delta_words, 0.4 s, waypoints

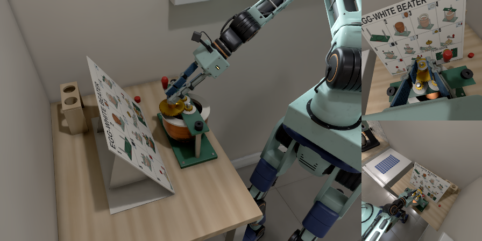R -23 557 705, -72 64 -26, -33 0 94, 27. Base. Camera 758, 0 69 72, 100 0 0

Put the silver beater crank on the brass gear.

R down 2 tipaway 0 open 13
